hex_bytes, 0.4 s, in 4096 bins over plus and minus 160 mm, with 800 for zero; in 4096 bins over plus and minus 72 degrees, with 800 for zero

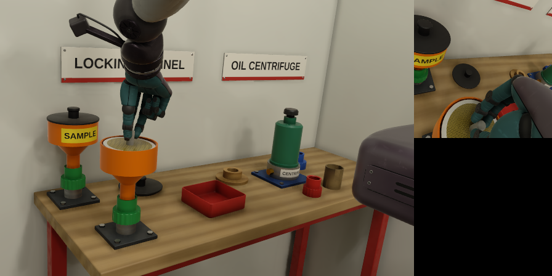R -122 200 747, -14 99 2, 16 1 99, 6, tips 15 35 124, 24 55 125, 6 57 125, -10 43 56, -22 42 51. Base. Camera 408, 2 26 97, 100 -9 0

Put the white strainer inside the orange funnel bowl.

7E9805888800800800FFF800800800800800800800800800800800800800800800800800800
